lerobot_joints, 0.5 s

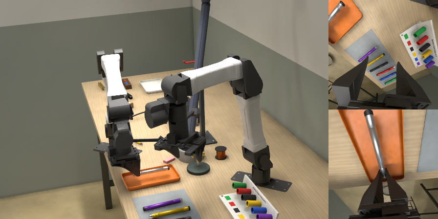R joints 42 7 117 57 90 84, 242 -80 38, 0 -1 -100, 68 74 -1, 13. L joints 32 9 86 87 91 31, 276 145 162, -2 4 -100, 1 100 4, 75. Camera 1533 853 891, -79 -49 -37, -51 86 -6
{"right_j1.pos": 41.8, "right_j2.pos": 6.5, "right_j3.pos": 116.8, "right_j4.pos": 57.1, "right_j5.pos": 90.3, "right_j6.pos": 84.4, "right_grip.pos": 17, "left_j1.pos": 31.5, "left_j2.pos": 9.1, "left_j3.pos": 85.6, "left_j4.pos": 87.2, "left_j5.pos": 91.3, "left_j6.pos": 31.1, "left_grip.pos": 100}

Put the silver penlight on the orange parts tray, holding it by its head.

{"right_j1.pos": 42.3, "right_j2.pos": 7.5, "right_j3.pos": 120.3, "right_j4.pos": 52.4, "right_j5.pos": 91.1, "right_j6.pos": 85.1, "right_grip.pos": 4, "left_j1.pos": 31.5, "left_j2.pos": 9.1, "left_j3.pos": 85.6, "left_j4.pos": 87.2, "left_j5.pos": 91.3, "left_j6.pos": 31.1, "left_grip.pos": 100}
